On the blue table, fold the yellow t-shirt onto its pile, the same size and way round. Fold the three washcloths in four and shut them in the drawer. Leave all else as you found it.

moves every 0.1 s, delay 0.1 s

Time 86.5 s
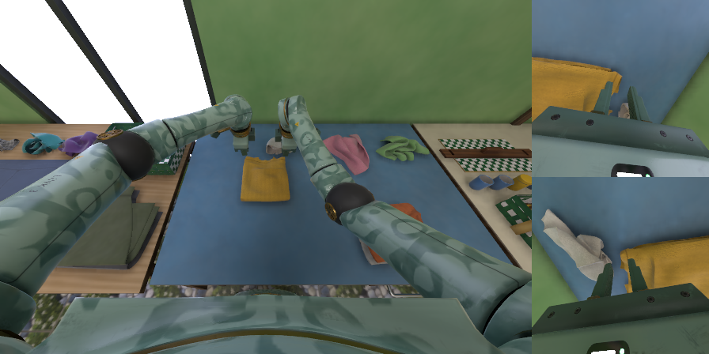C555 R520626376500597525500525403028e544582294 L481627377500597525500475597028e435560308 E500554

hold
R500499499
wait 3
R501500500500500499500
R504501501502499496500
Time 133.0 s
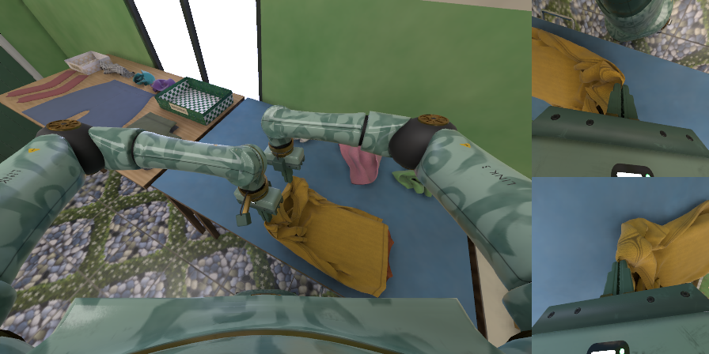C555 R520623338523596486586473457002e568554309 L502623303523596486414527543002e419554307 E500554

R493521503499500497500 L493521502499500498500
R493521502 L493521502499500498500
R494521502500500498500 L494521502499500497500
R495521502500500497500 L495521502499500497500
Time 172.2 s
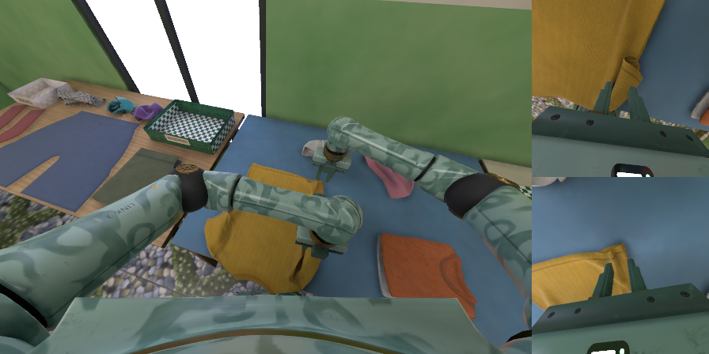C555 R554634348500600500594500467026e599571291 L535632284499600500596501473028e462574298 E500554

L509502498500503499500
hold
R500500500
hold
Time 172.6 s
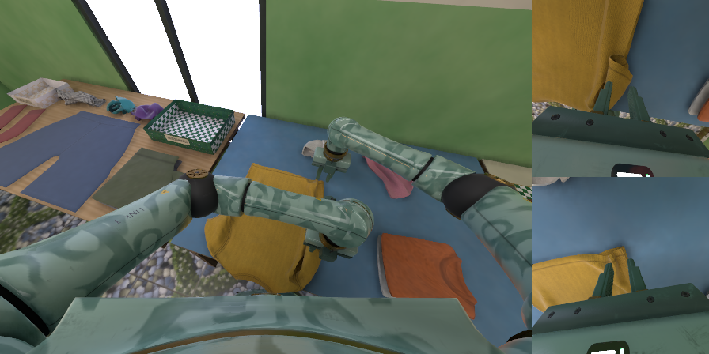C555 R554634348500600500595500469026e598572291 L538633283500600500595500469028e467574296 E500554

R500501500 L500501499
R498509500 L500509499502500505500
R496518500 L499518499503500510500
R496521500 L500521499504500512500e524505484
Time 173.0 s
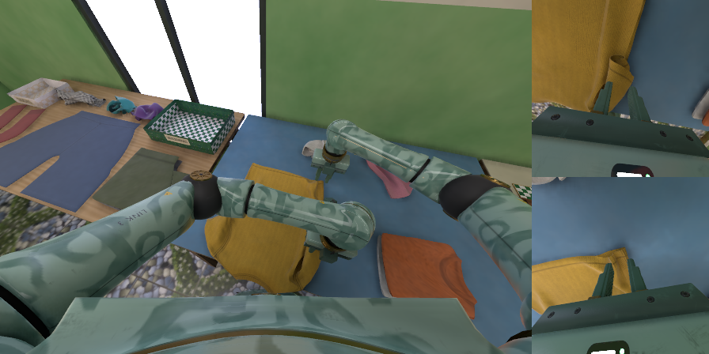C555 R553638349500600499595500469026e598573291 L539636283495600502595506469028e469575295 E500554

R496520501501500500500 L500519500504500512500e522511480
R497512501 L500511499503500507500e513509485
Le504504495
R500500499
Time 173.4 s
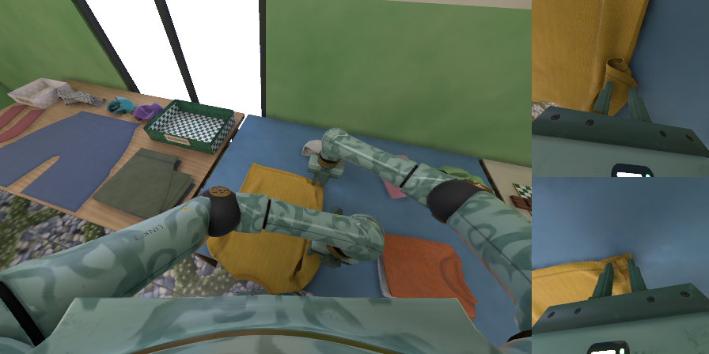C555 R552644349500600500595500469026e594577291 L538643283481598506593520470028e477578288 E500554

hold
hold
hold
R499501500 L499500500
R500504500 L499501500
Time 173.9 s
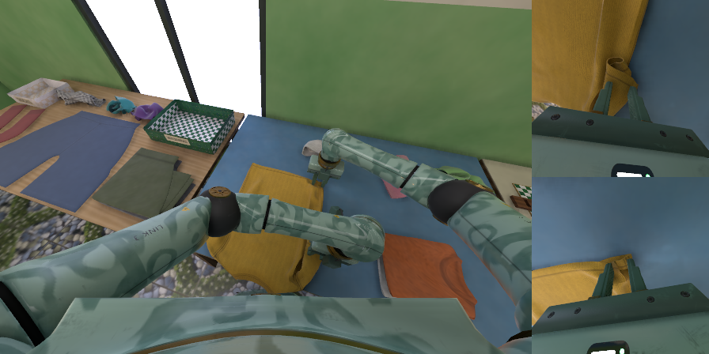C555 R552644349500600500595500469026e594576291 L538643283481598506593520470028e477578288 E500554

R500506500 L500502500
R500507499 L500502500
R500509499 L500502500
L499502500
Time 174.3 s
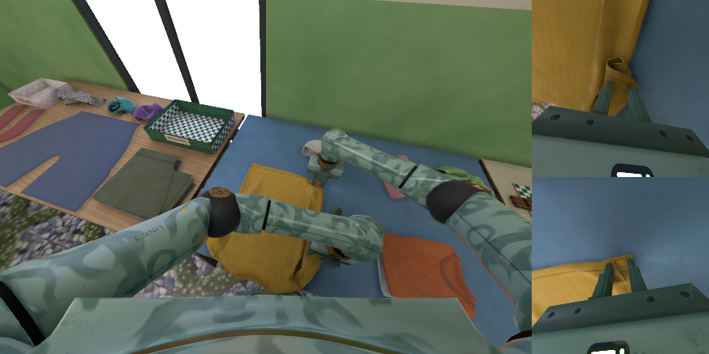C555 R552645350500600501595500469026e594577291 L538643283481598506593520470028e477578288 E500554

L499502501
R500507499 L500502501
hold
R500506499 L500501501
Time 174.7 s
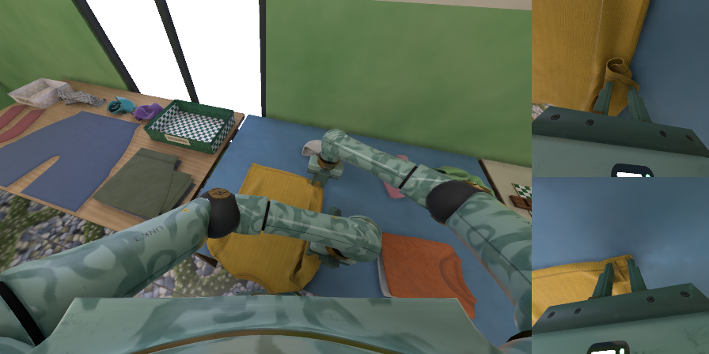C555 R552645350500600501595500469026e594577291 L538644283481598506593520470028e477579288 E500554

hold
R500506499499500500497 L499501501500500500495
L500502501
R499506500499500500495 L501501500500500501496
L502501500
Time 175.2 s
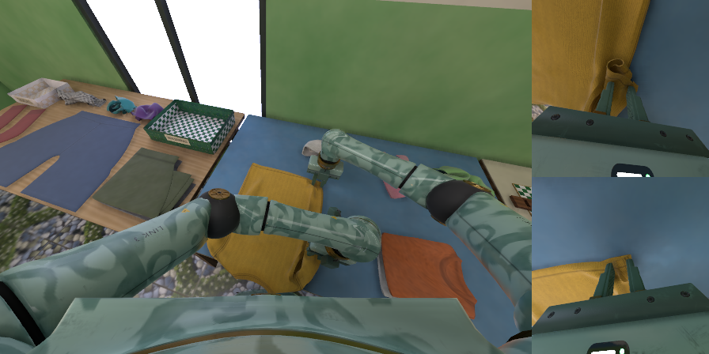C555 R552645350500600500595500469023e594577291 L538644283482598506593519470023e477579288 E500554

R499506500500500500497 L502502500500500500496
R498506500 L502502500
R498506500500500500495 L502501499500500500496
R497506500 L503501499
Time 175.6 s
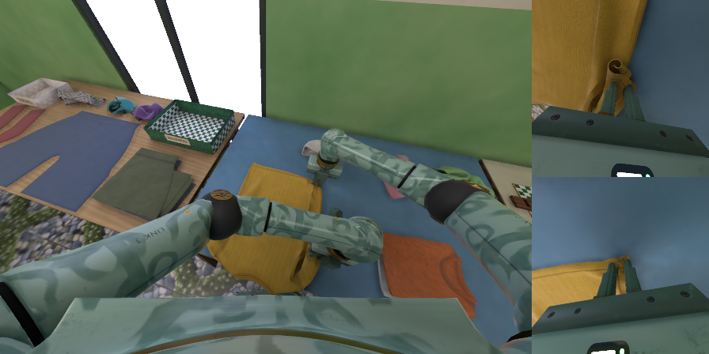C555 R551645350500600501595500469015e593577292 L539645283481598506593520470015e478579287 E500554

R498506500499500500497 L502502499500500500497
R497506500
R497507500500500500503
hold
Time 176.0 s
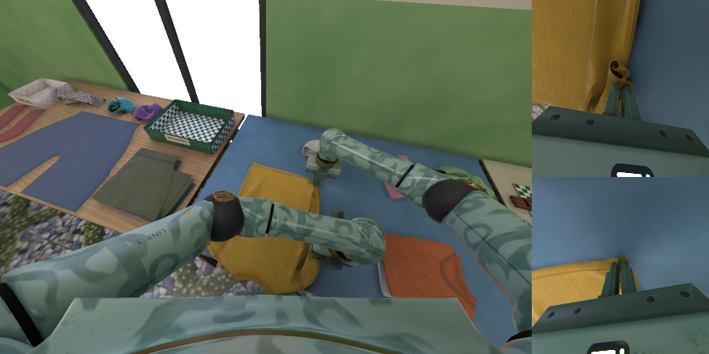C555 R550645350500600500595500469006e592577292 L540645282481598507593520470007e479579287 E500554

L500502500499500500500
R499506499499500500497
hold
hold
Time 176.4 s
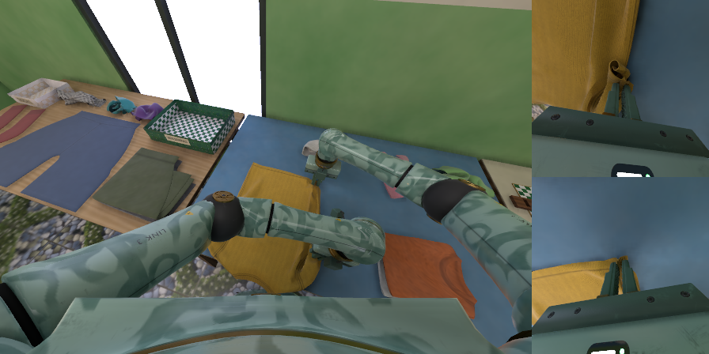C555 R550645350500600501595500469007e592577292 L540645282481598506593520470007e479579287 E500554

R500506499500500500505
hold
hold
Le497517487
